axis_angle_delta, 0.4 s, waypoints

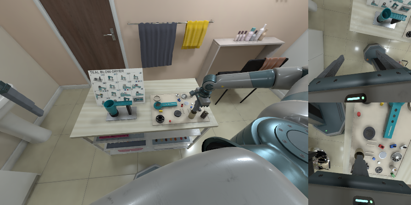R 390 -479 949, 0 0 -100, 94 -33 0, 0. L 463 328 1275, 0 0 -100, 0 -100 0, 128. Base. Head -24 52. Camera 123 -31 1579, 56 -25 -79, -40 -91 0

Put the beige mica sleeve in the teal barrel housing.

right position: -0.1 0.0 -3.6; rotation: -0.48 0.17 0.86 0.6
left position: 0.0 0.0 0.0; rotation: -0.37 -0.92 0.11 0.1
base: 0.0 -0.1 0.0
